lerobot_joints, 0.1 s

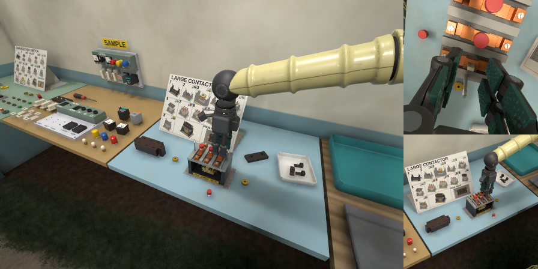R joints 123 17 67 108 -63 -70 -3, 623 101 149, 0 0 -100, 99 -13 0, 33. Torso joints 566. Base. Camera 134 25 578, 76 23 -60, 29 -96 0
{"j1.pos": 122.6, "j2.pos": 17.3, "j3.pos": 66.8, "j4.pos": 107.7, "j5.pos": -62.8, "j6.pos": -70.3, "j7.pos": -3.3, "grip.pos": 30, "t1.pos": 565.9, "forward.pos": 0.0, "left.pos": 0.0, "turn_left.pos": 0.0}

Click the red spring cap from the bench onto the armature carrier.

{"j1.pos": 124.4, "j2.pos": 17.7, "j3.pos": 68.4, "j4.pos": 107.2, "j5.pos": -60.5, "j6.pos": -72.6, "j7.pos": -4.0, "grip.pos": 30, "t1.pos": 566.6, "forward.pos": 0.0, "left.pos": 0.0, "turn_left.pos": 0.0}
